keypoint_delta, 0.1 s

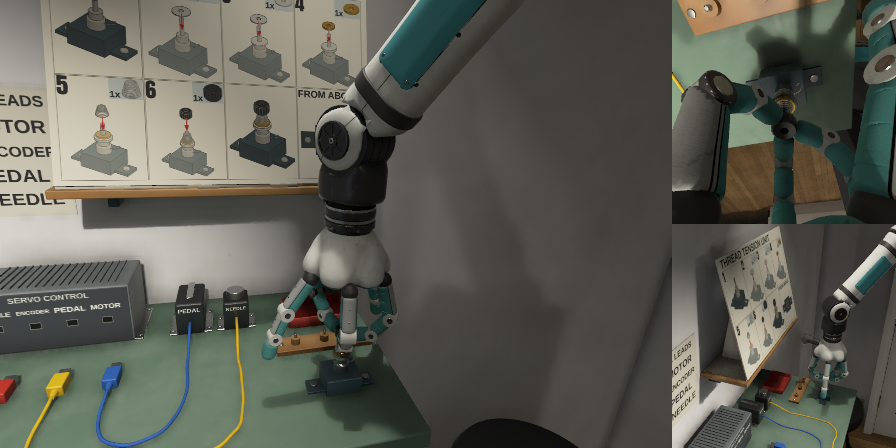R 23 294 428, 0 100 -1, 63 -1 -78, 16, tips 0 -16 132, 90 -30 145, 9 13 132, -9 12 132, -90 -30 145. Camera 368, 2 31 95, 100 -5 0

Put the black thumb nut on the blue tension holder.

R500502500510500489491500511t500507495i499501500m497493495r504495496l500500500
